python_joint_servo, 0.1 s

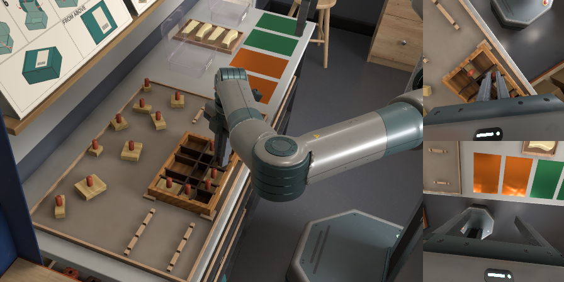R joints 106 45 -85 122 -72 98 -101, 482 -202 261, 0 0 -100, 0 -100 0, 128. L joints 88 56 -96 115 85 -83 -58, 539 308 57, 0 0 -100, -89 46 0, 14. Torso joints 639. Base. Camera 251 1202 953, 25 -70 -66, -91 -40 8
right.servo_j([1.849, 0.792, -1.482, 2.131, -1.252, 1.706, -1.771])
right.gripper.move(0.128)
left.servo_j([1.530, 0.981, -1.679, 2.006, 1.486, -1.447, -1.018])
left.gripper.move(0.014)
torso.move(0.639)
base.move(0.000, 0.000, 0.000)

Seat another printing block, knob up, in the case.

right.servo_j([1.849, 0.792, -1.482, 2.130, -1.252, 1.706, -1.772])
left.servo_j([1.529, 0.981, -1.679, 2.006, 1.485, -1.445, -1.018])
left.gripper.move(0.024)
